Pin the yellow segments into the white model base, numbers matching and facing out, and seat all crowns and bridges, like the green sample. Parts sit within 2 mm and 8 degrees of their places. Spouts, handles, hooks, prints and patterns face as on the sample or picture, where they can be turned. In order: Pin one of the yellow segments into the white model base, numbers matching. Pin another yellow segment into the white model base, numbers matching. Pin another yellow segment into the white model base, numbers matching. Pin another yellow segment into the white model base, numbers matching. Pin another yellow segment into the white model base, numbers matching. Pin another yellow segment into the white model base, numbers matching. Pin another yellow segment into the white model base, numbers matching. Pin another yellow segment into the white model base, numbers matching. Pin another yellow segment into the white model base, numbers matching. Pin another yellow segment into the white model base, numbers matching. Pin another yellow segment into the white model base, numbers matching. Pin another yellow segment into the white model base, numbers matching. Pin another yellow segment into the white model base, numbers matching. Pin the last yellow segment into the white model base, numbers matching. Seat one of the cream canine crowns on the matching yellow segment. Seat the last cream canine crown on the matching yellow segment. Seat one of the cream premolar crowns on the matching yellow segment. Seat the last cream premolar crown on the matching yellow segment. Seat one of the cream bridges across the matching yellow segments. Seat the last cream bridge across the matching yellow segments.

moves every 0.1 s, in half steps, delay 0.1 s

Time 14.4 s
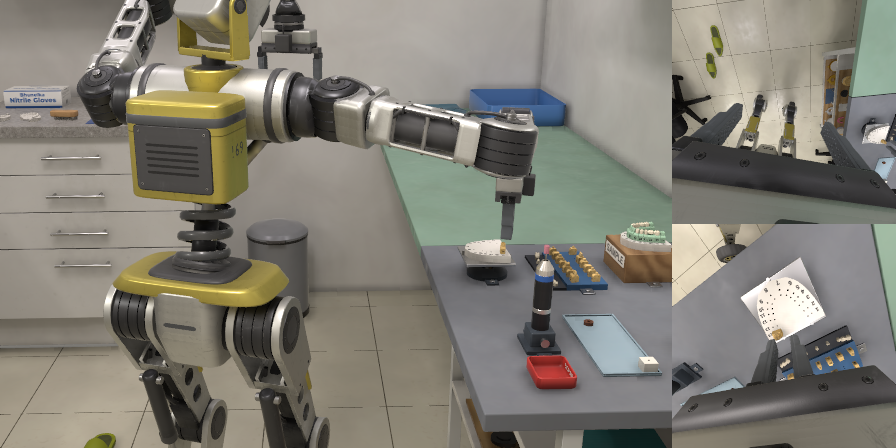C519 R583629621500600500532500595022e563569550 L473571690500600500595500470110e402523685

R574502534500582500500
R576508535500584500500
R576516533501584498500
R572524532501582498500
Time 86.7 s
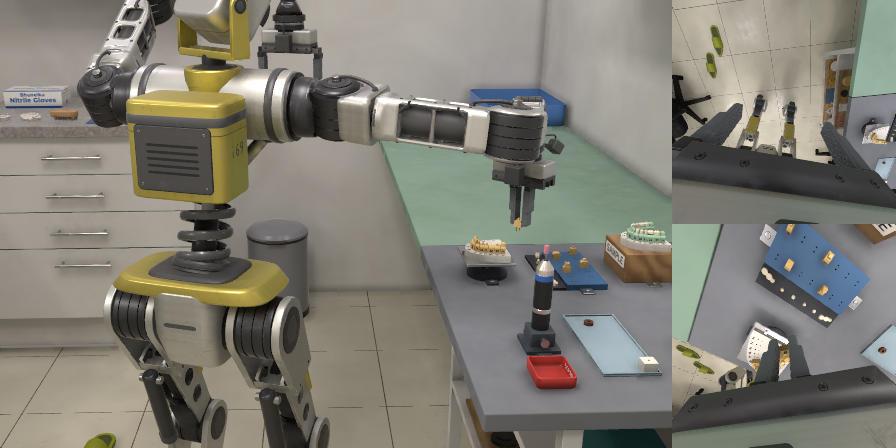C519 R586625627501600500570499428014e567565557 L473571690500600500595500470110e402522685

R435516518501536502500
R466524512499522502500
R488532505
R499530502
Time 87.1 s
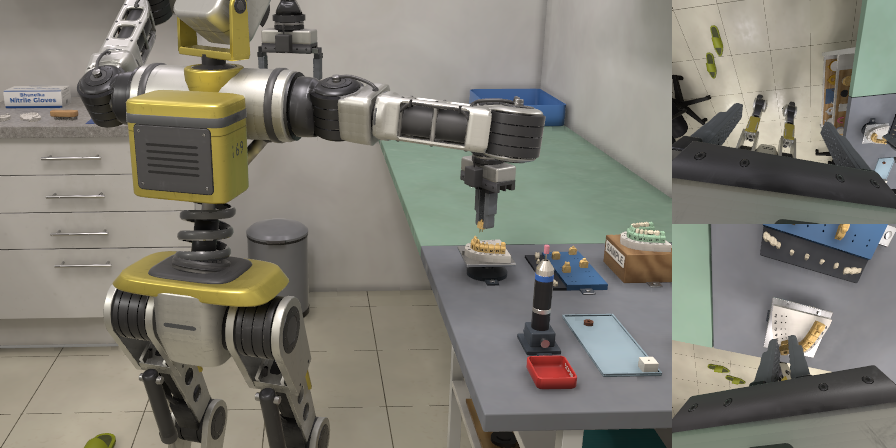C519 R572629631500600500548500412014e568565559 L473571690500600500595500470110e402522685

R501522498
hold
R500502500
hold
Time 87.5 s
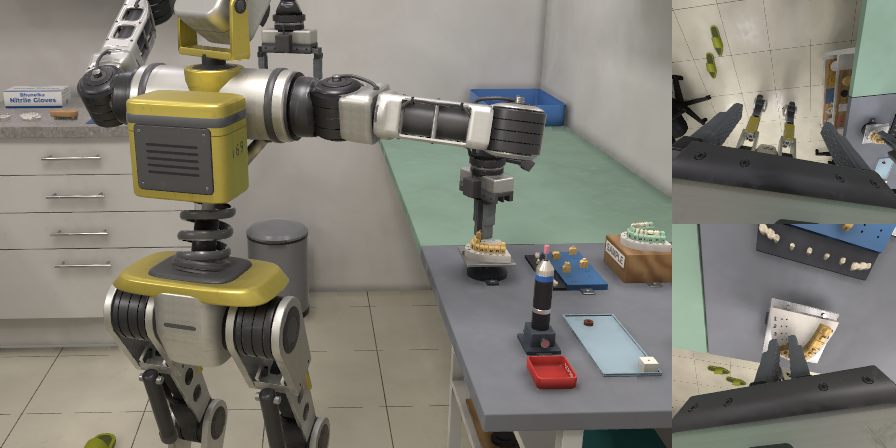C519 R572633631500600500548500412014e568565560 L473571690500600500595500470110e402522685

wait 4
R498500499
hold
R499502498
hold
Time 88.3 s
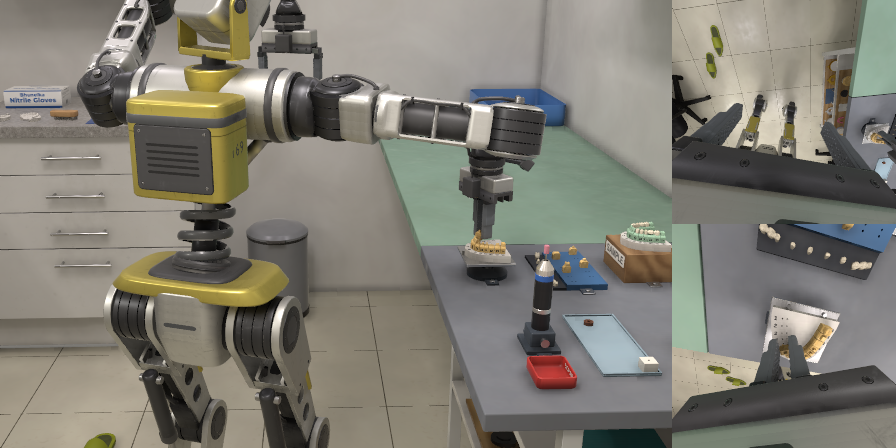C519 R571633631500600500548500412014e568565560 L473571690500600500595500470110e402522685

hold
hold
R500504500
R500510500
hold
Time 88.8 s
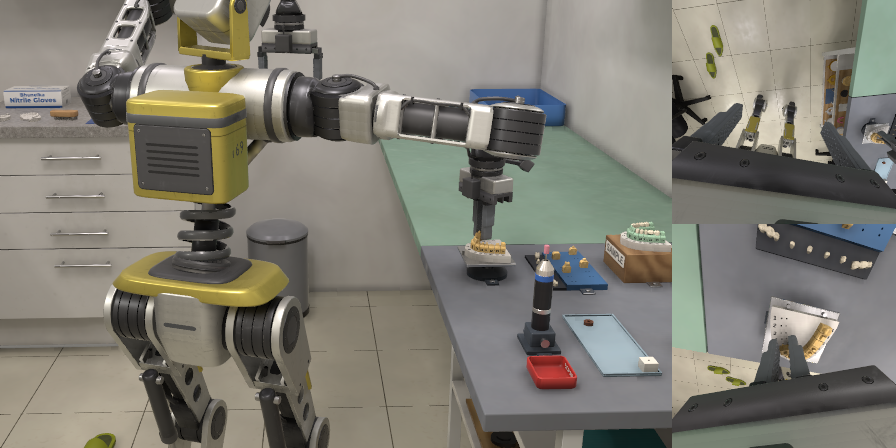C519 R571634631500600500548500412014e568565560 L473571690500600500595500470110e402522685

hold
hold
R500508500
R500514500
R500516500
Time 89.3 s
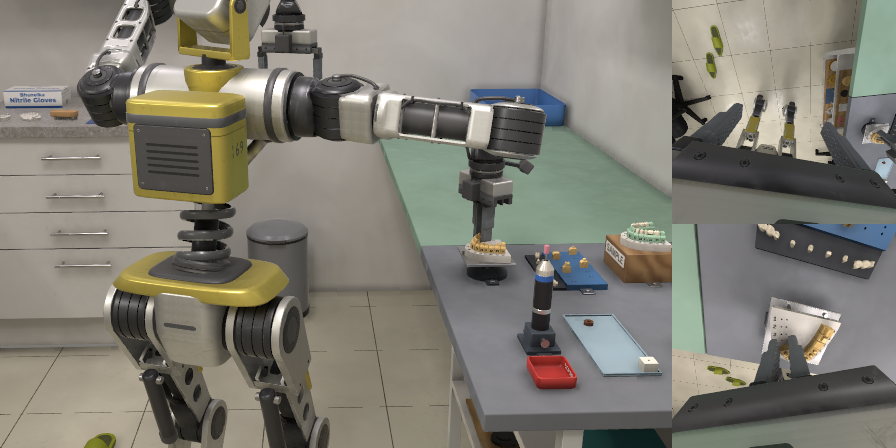C519 R571635631500600500548500412014e568565560 L473571690500600500595500470110e402522685

R500516500
R500514500
hold
R500504500
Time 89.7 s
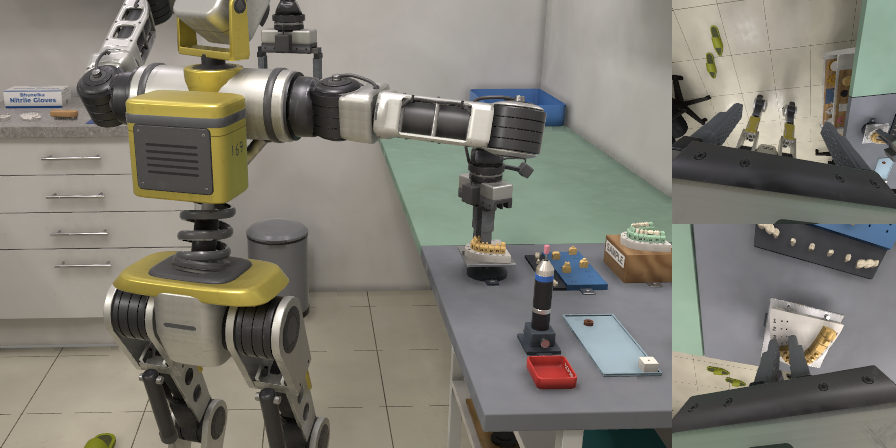C519 R571637631500600500548500412014e569565561 L473571690500600500595500470110e402522685

R500498500
hold
hold
R500498500500500500510
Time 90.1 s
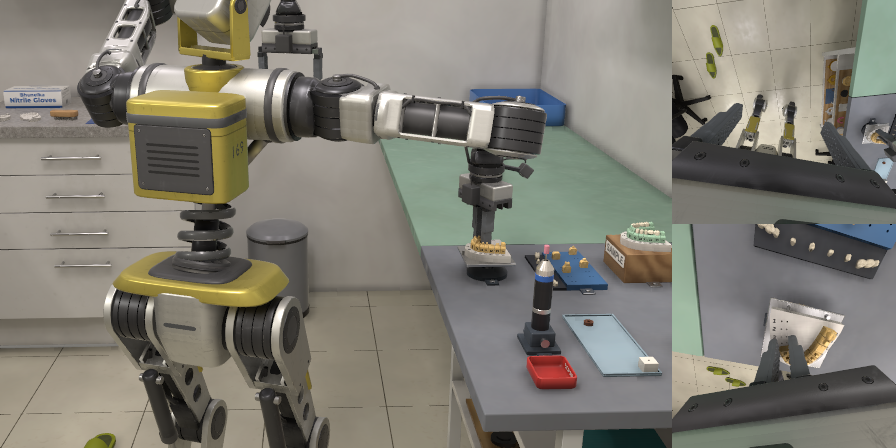C519 R571637631500600500548500412014e569565561 L473571690500600500595500470110e402522685

R500498500500500500506
hold
hold
R500496500
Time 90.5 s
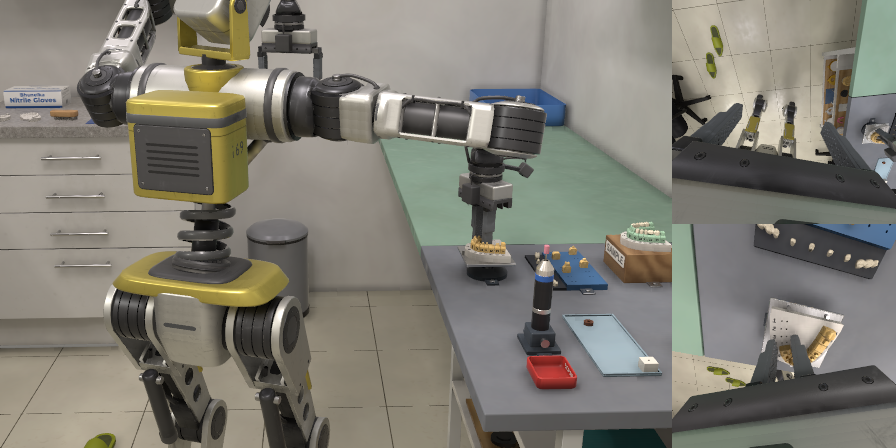C519 R571637631500600500548500412020e569565560 L473571690500600500595500470110e402522685

R500478500
R506460502500496500500
R536464512500478500500
R571478521500458500500
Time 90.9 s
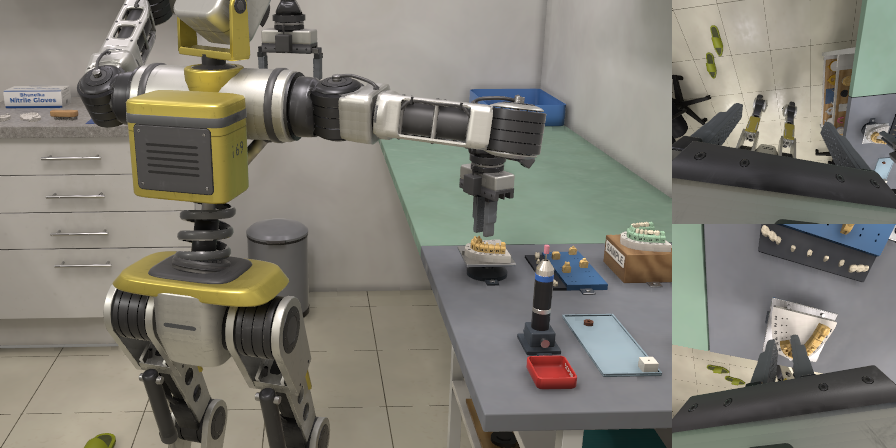C519 R573631631500600500551500414020e568565560 L473571690500600500595500470110e402522685

R594490529500444500500
R605498532500436500500
R609502535502434501500
R609506535502434501500
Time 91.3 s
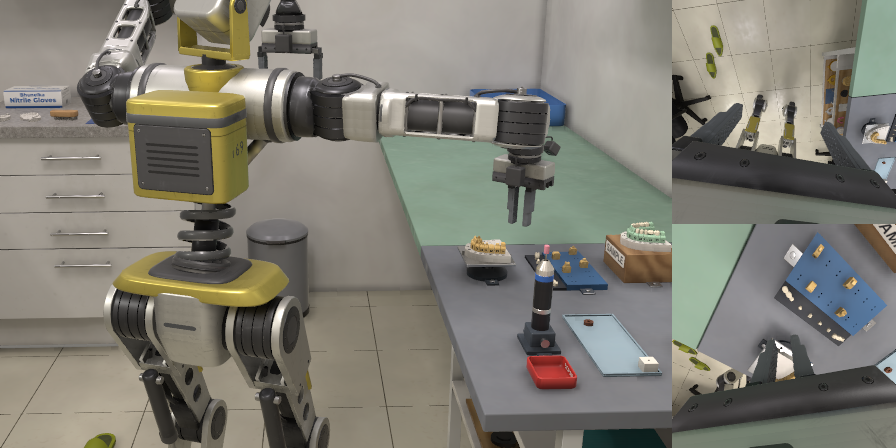C519 R594629638499600500582500443020e571563568 L473571690500600500595500470110e402522685

R607516533501434498500
R603526532501436498500e510492594 Le498500499
R583540524501444498500
R557546517501454496500
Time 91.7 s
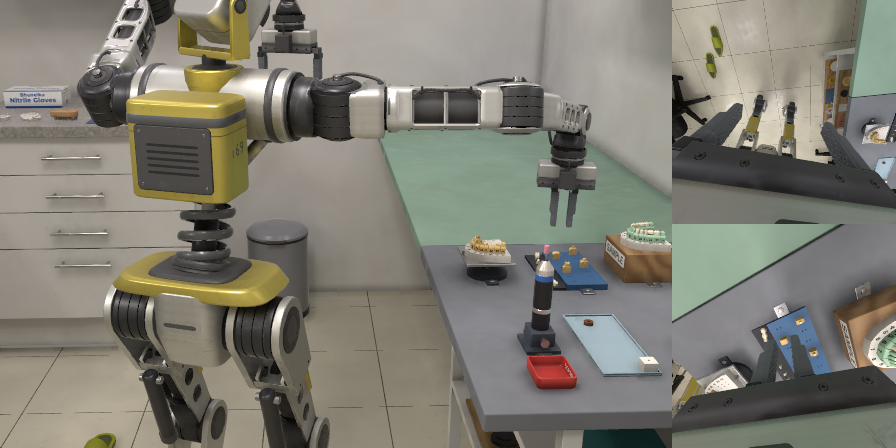C519 R616633645499600500599501488020e574561587 L473571690500600500595500470110e402522685

R527544507501474498500
R508532502
R502516499
hold
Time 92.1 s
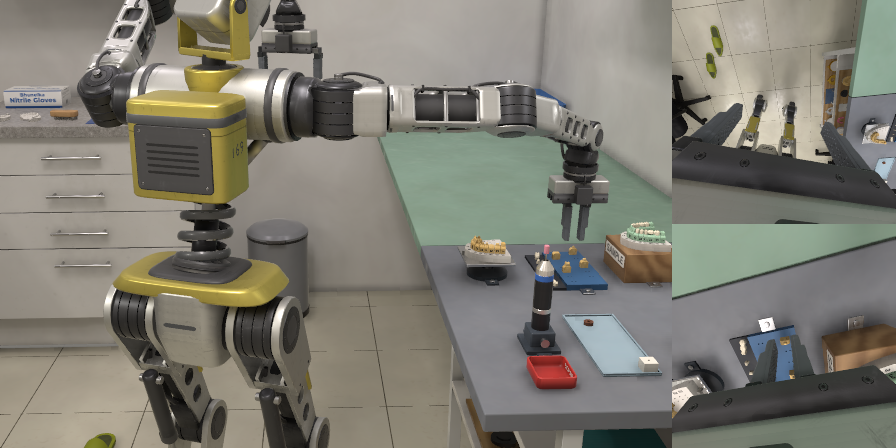C519 R621641647499600500600501504020e574564597 L473571690500600500595500470110e402522685

hold
R500516500
R500530500
R500530500
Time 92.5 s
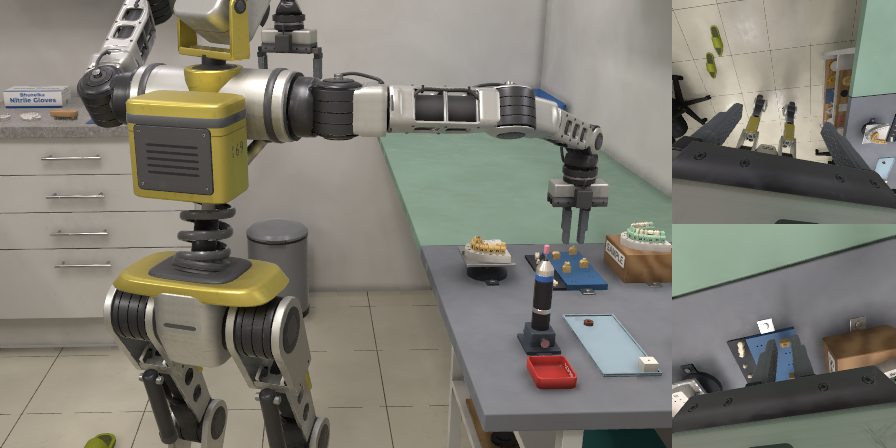C519 R621644647500600500600500504020e574565597 L473571690500600500595500470110e402522685

R500520500
R500510500
hold
hold
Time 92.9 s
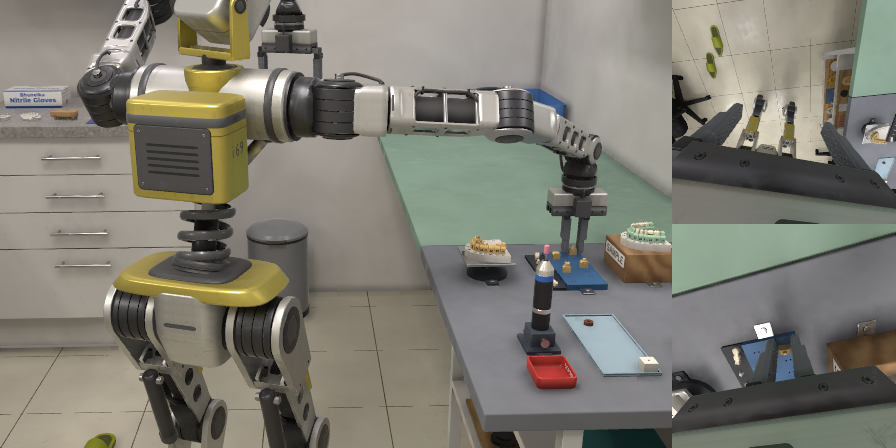C519 R621647647500600500600500504020e574567599 L473571690500600500595500470110e402522685

R500500500500500500494
hold
hold
R500500500498500499495
hold
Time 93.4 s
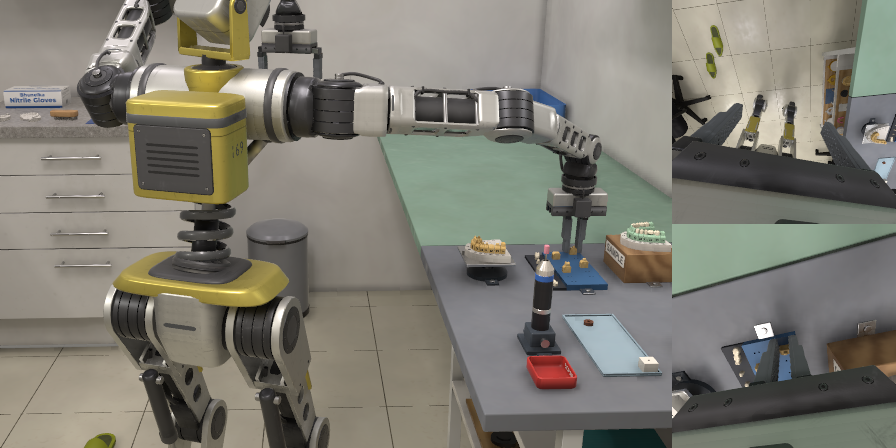C519 R621647647500600501600500504015e574567599 L473571690500600500595500470110e402522685

R500500500500500500495
hold
hold
R500482500
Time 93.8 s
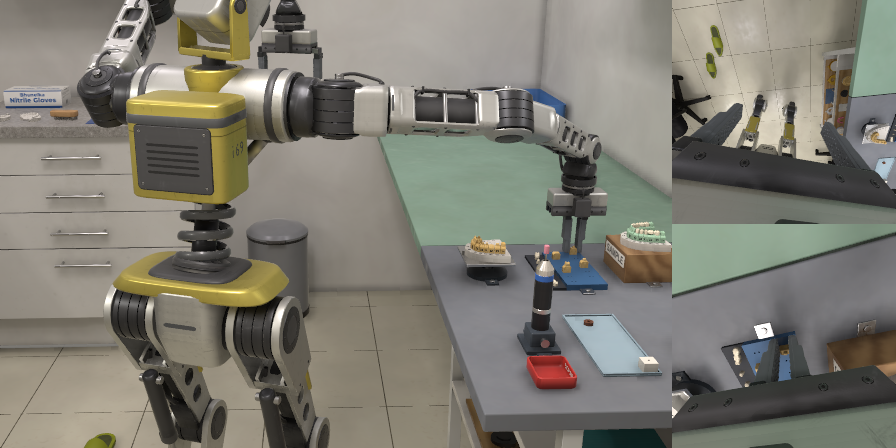C519 R621647647500600500600500504014e574567599 L473571690500600500595500470110e402522685

R498462499500502500500
R486438496500524500500
R470422490500548500500
R443424483500560500500
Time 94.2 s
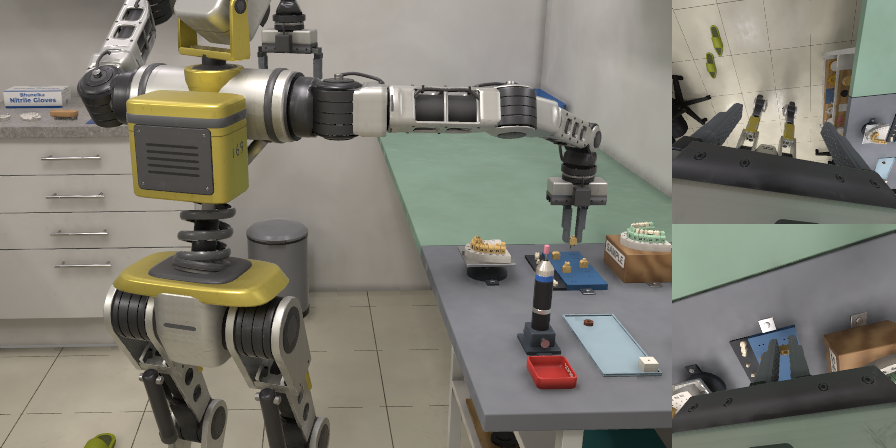C519 R620639647500600500600500496014e574563595 L474571690500600500595500470110e402522685

R418438474500566500500
R399462469499570502500
R387486466499572502500
R381498464499572502500
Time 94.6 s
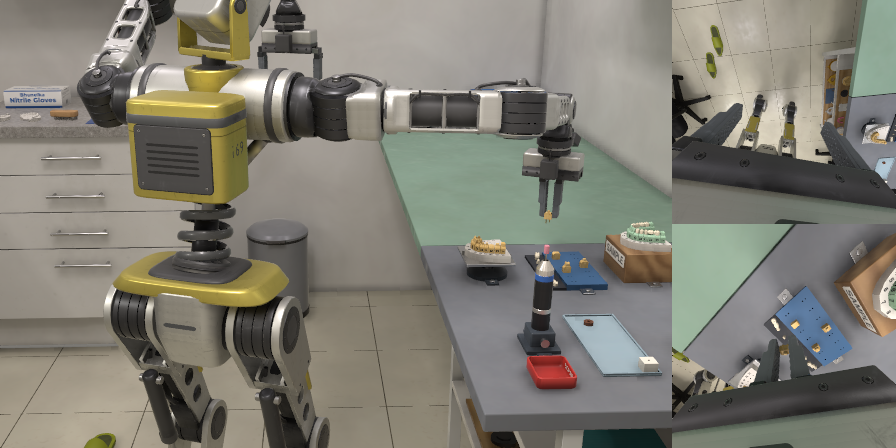C519 R604626641501600501586500450014e573561576 L473571690500600500595500470110e402522685

R383502465499572502500
R399508469499564502500e479518453
R420516474499550504500
R452526485499530504500
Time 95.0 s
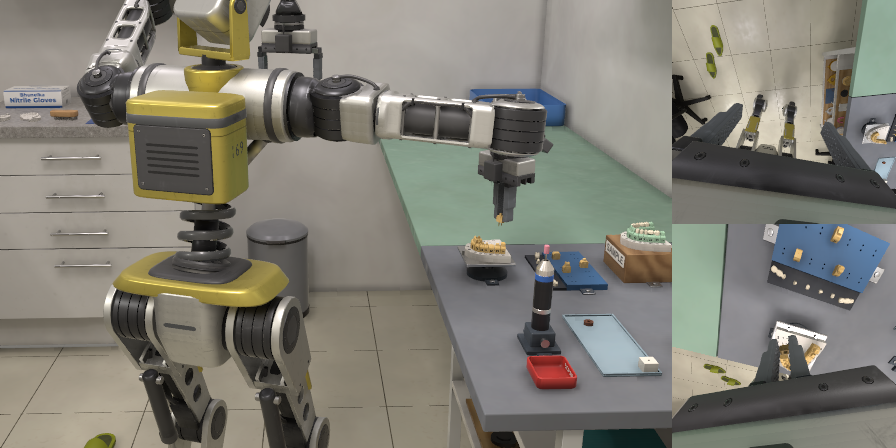C519 R579626633502600501550500413014e569565562 L473571690500600500595500470110e402522685

R483534493
R498530499
R500522500
R500512500
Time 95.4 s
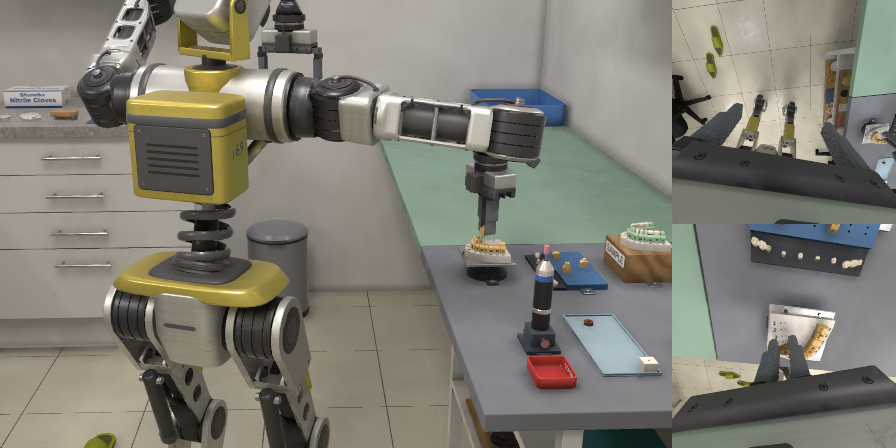C519 R573632631500600500538500407014e568565560 L474571690500600500595500470110e402522685

hold
hold
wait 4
R498500499
R496502499
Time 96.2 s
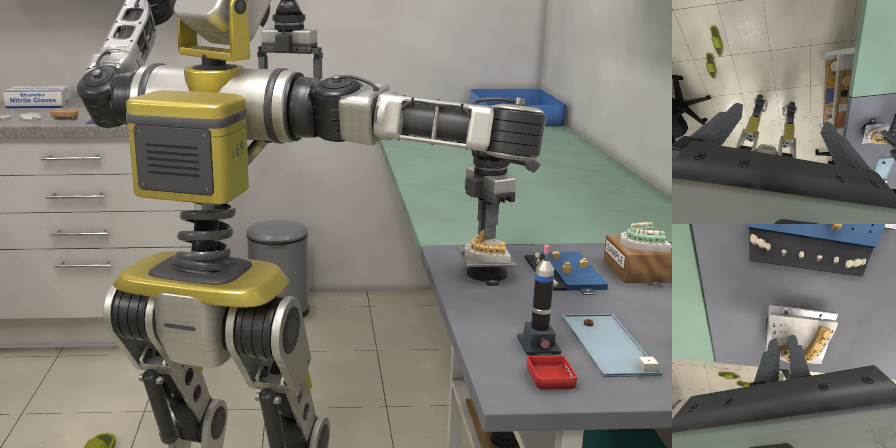C519 R573633631500600500538500407014e568565560 L473571690500600500595500470110e402522685

hold
hold
hold
R500504500
R500510500
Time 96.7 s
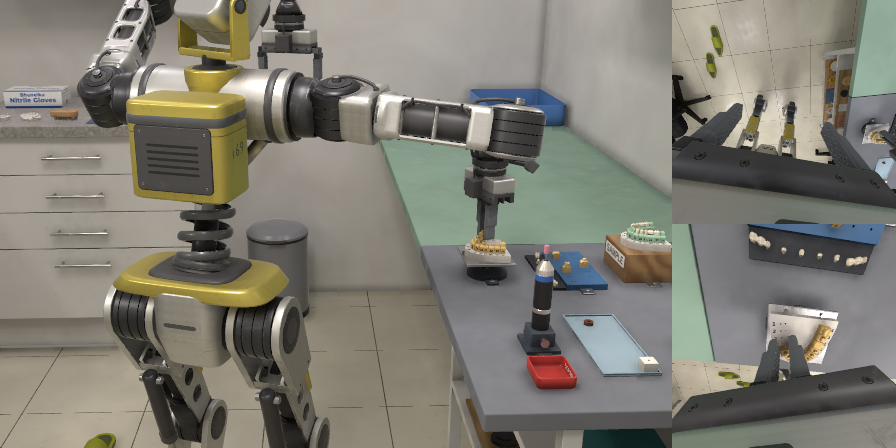C519 R573634631500600500538500407014e568565560 L473571690500600500595500470110e402522685

hold
hold
hold
R500508500
R500514500
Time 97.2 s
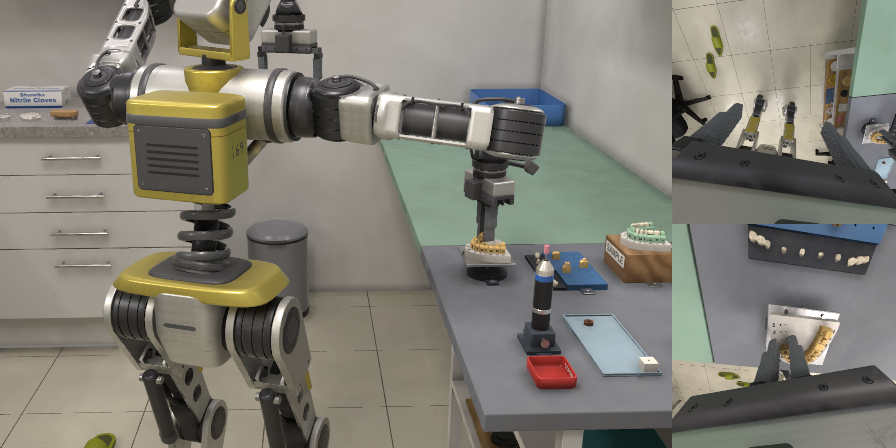C519 R573635631500600500538500407014e568565560 L473571690500600500595500470110e402522685

R500518500
R500518500
R500514500
hold
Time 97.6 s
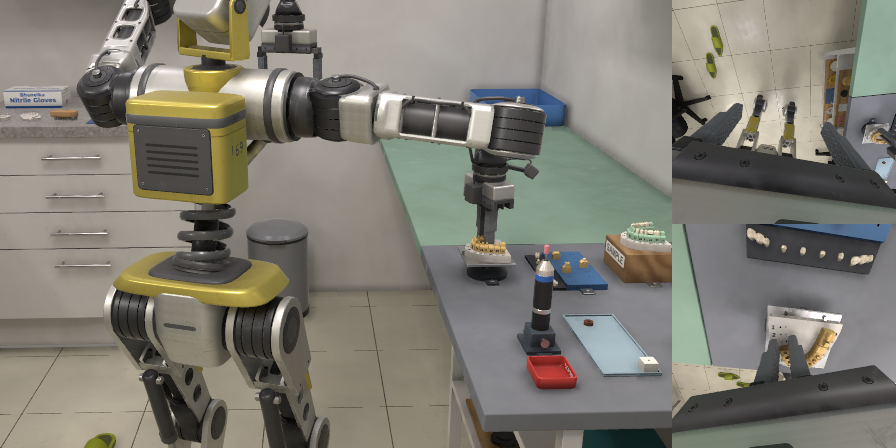C519 R573637631500600500538500407014e569565561 L473571690500600500595500470110e402522685

R500504500
R500500500
R500498500
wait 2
R500498500500500500510
R500498500500500500505
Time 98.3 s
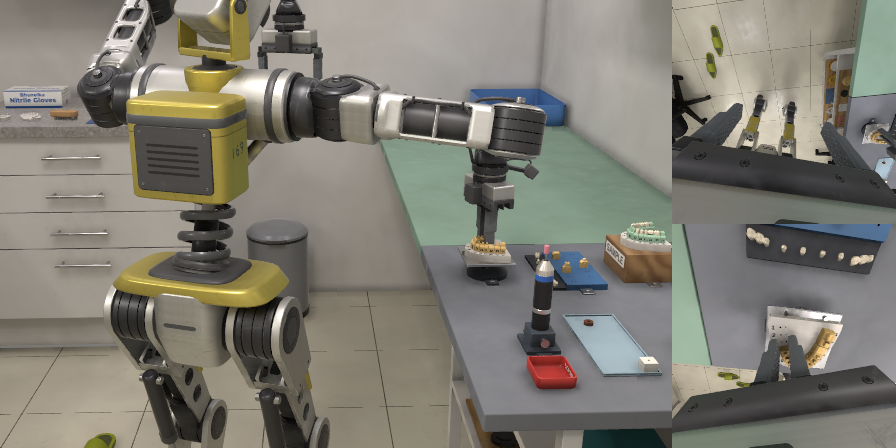C519 R573637631500600500538500407014e569565561 L473571690500600500595500470110e402522685

hold
hold
R498488499
R498468499
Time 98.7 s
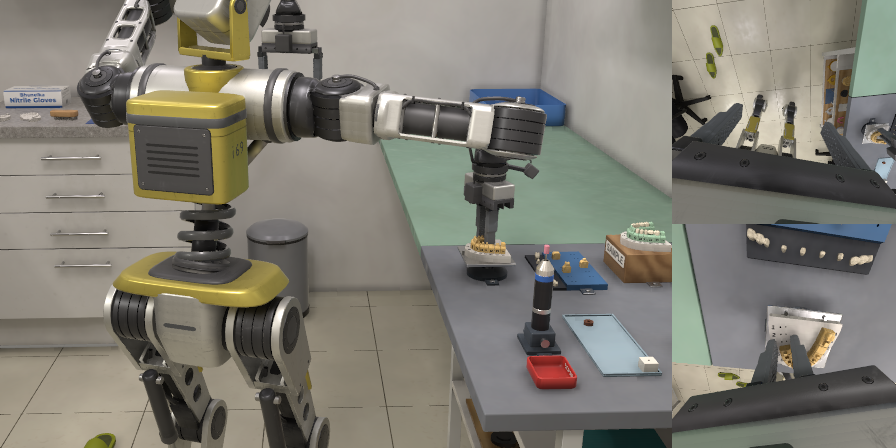C519 R573637631500600500538500407019e569565561 L473571690500600500595500470110e402522685

R514460504500488500500
R541470509500464500503
R566484516500444500500
R578496517500434500500
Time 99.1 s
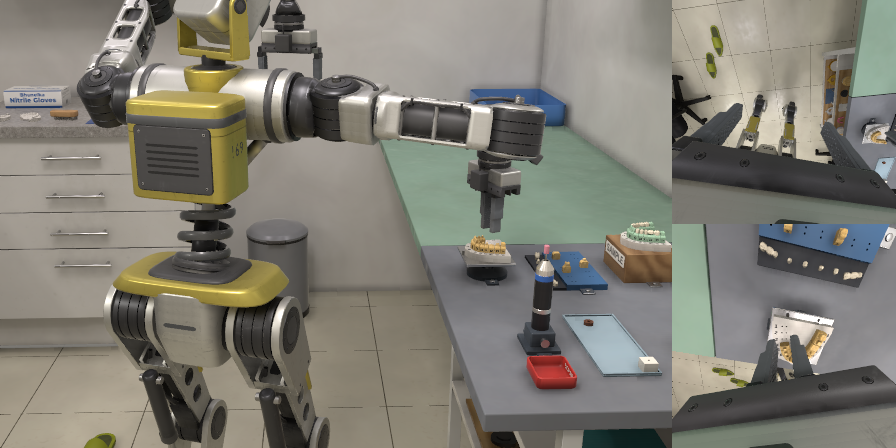C519 R577630632500600500549500413022e569565561 L473571690500600500595500470110e402522685

R584502518500430500500
R584506518500428500500
R584514518501426498500
R582524518501426498500
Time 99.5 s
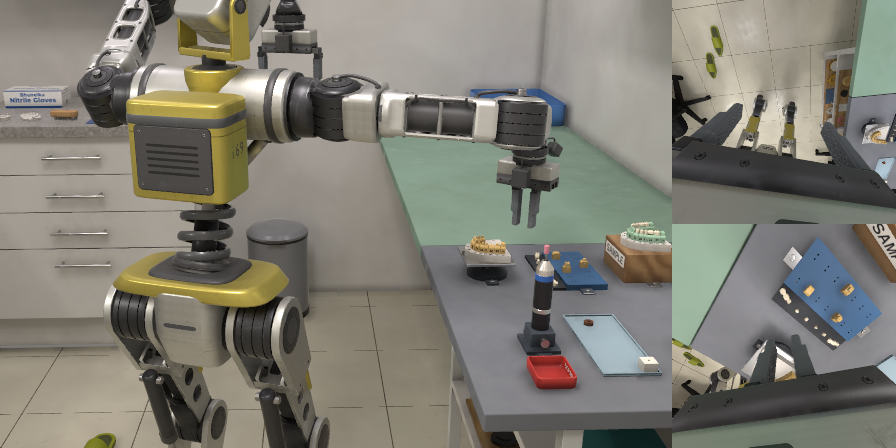C519 R595630636499600500586501449022e572563569 L473571690500600500595500470110e402522685

R569534514501434498500
R549540511501444498500e508496541
R528540505500460500500e504498530
R510532503e504500518
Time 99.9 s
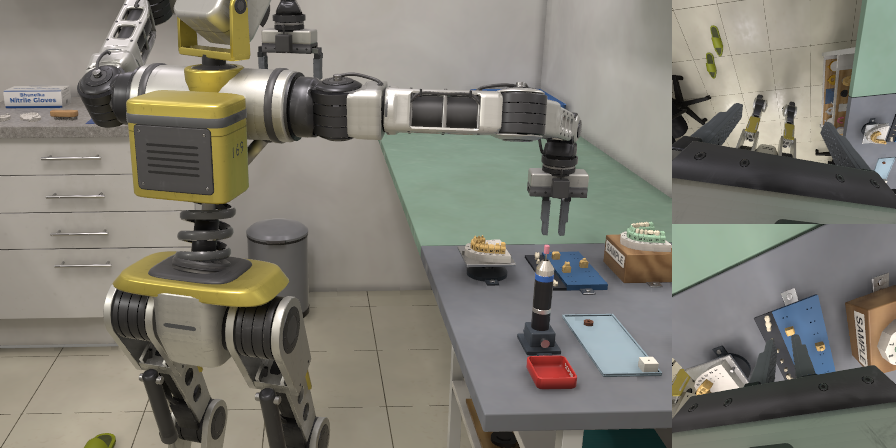C519 R610636640500600500600500496022e574562580 L474571690500600500595500470110e402522685

R502522501501496498500e501502504
Re501500498
hold
R500500500
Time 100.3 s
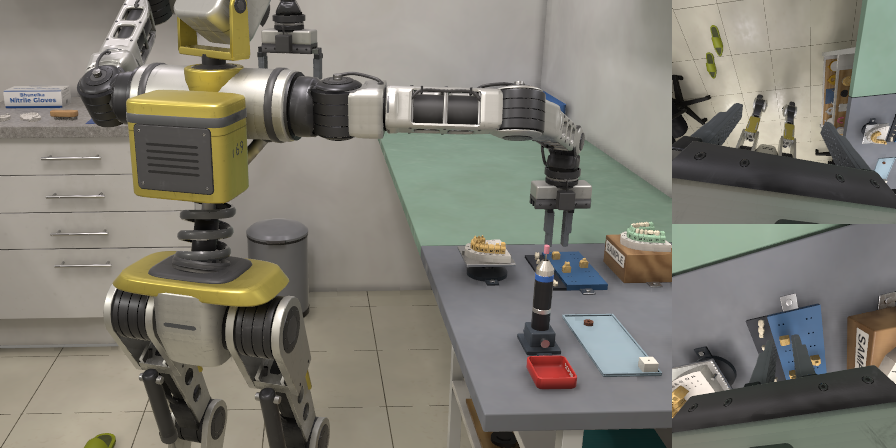C519 R611641640500600500600500504022e574562583 L473571690500600500595500470110e402522685

hold
R500510500
R500524500
R500528500
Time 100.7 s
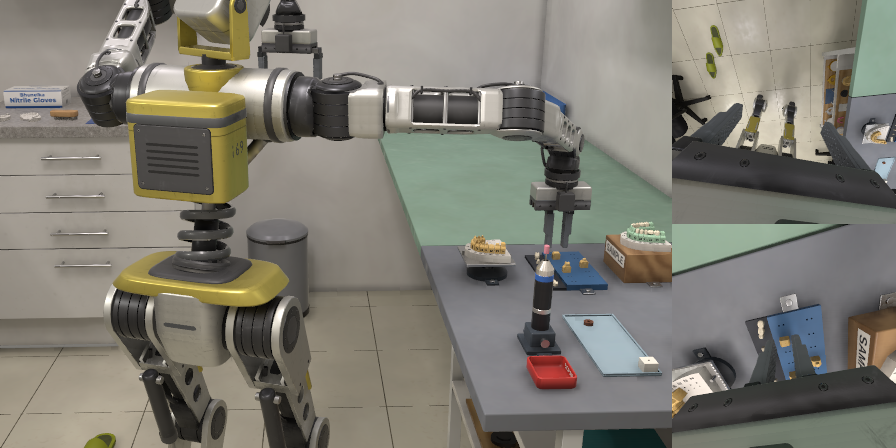C519 R611643640500600500600500504022e574562583 L473571690500600500595500470110e402522685

R500524500
R500516500
hold
hold
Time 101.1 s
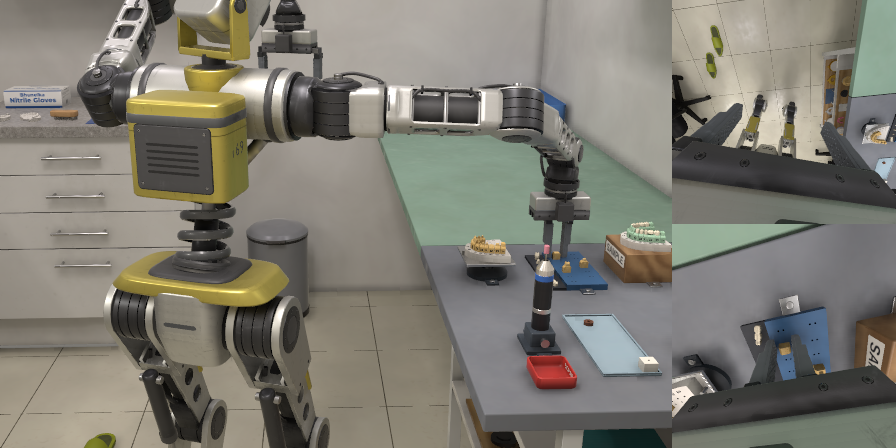C519 R611648640500600500600500504022e574563585 L473571690500600500595500470110e402522685

R500498500500500500494
hold
hold
R500500500500500500494
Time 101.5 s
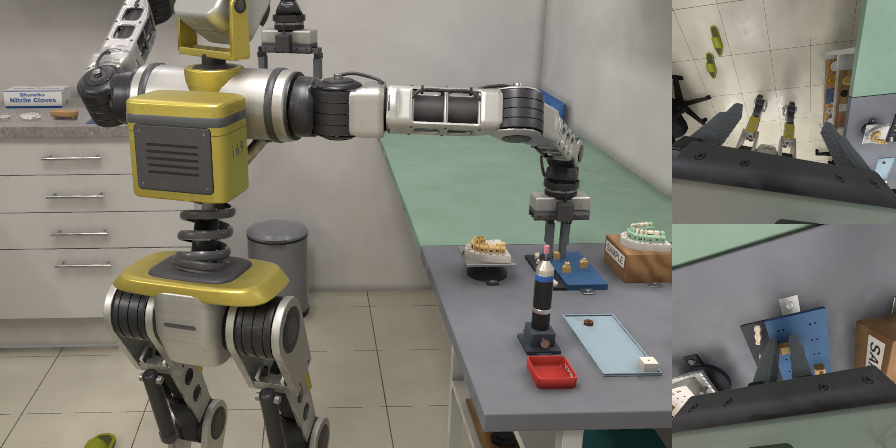C519 R611647640500600500600500504016e574563585 L473571690500600500595500470110e402522685

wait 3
R500500500500500500495
hold
hold
R500484500
R498464499500504500500
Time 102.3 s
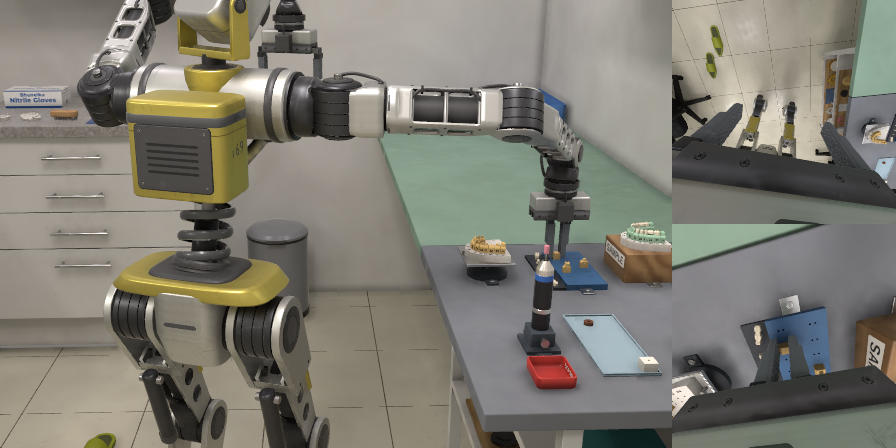C519 R611647640500600500600500504014e574563585 L473571690500600500595500470110e402522685

R492444498500526500500
R480434497500550500500
R461432492499566502500
R442438486499574502500
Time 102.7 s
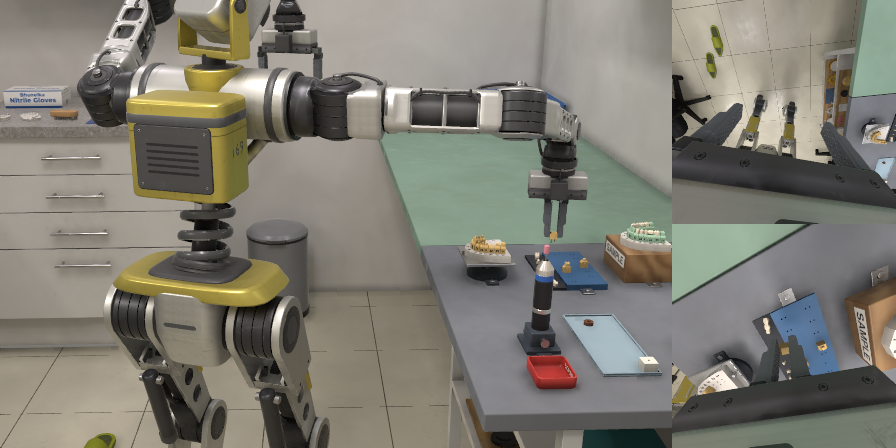C519 R608634640500600500598500478014e574562579 L473571690500600500595500470110e402522685

R424456484500578500500
R413474483500578500500
R410490480499578502500e483514454
R410500480499576502500e483518462
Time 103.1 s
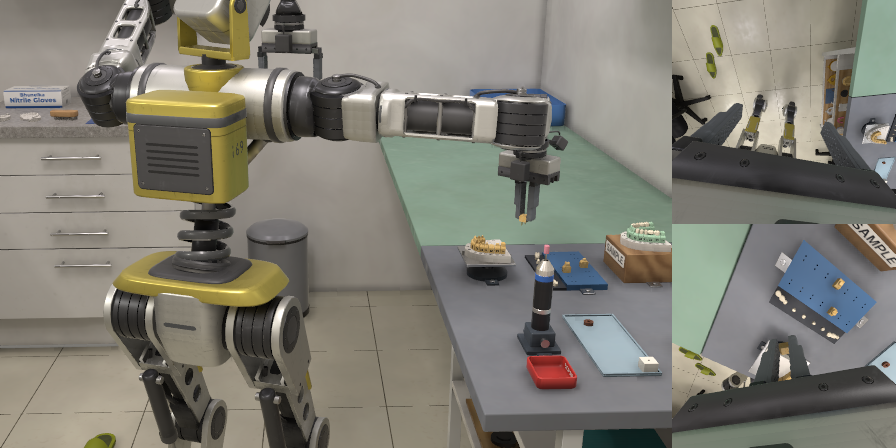C519 R591626635501600500569500428014e571563567 L473571690500600500595500470110e402522685

R422508483499566502500e487514470
R439516488499552502500e492506483
R467526493499530502500e497502495
R490532499
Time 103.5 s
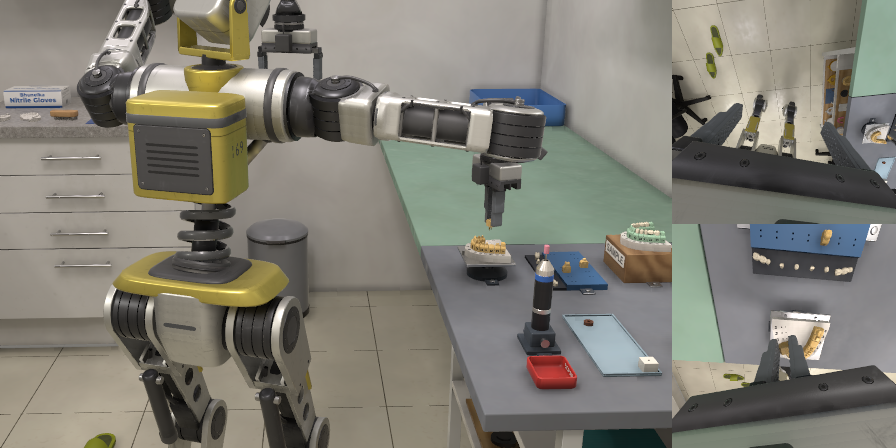C519 R576628632500600500531500405014e568566560 L473571690500600500595500470110e402522685

R500530500
R500520500
R500510500
hold
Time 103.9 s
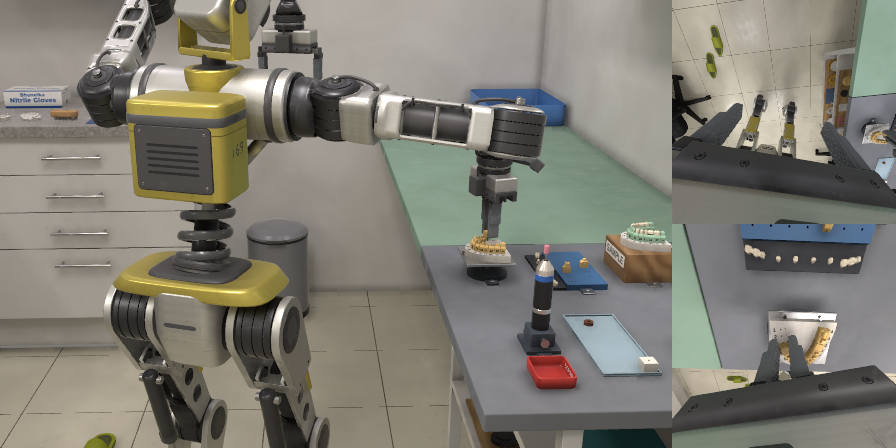C519 R575633632500600500530500405014e569565561 L473571690500600500595500470110e402522685

hold
R500500500
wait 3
R498500499
R496500499
hold
hold
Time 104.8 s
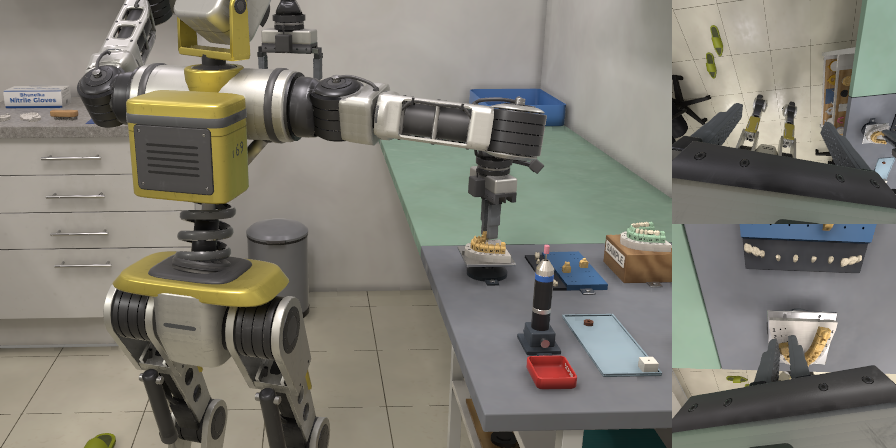C519 R575634632500600500530500405014e569565561 L473571690500600500595500470110e402522685

R500506500
R500510500
R500508500
hold
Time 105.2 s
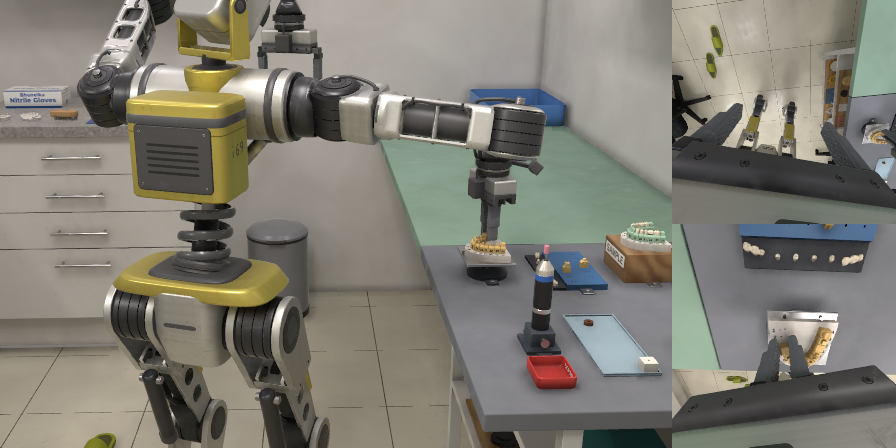C519 R575634632500600500530500405014e569565561 L473571690500600500595500470110e402522685

hold
R500508500
R500514500
R500518500
R500518500
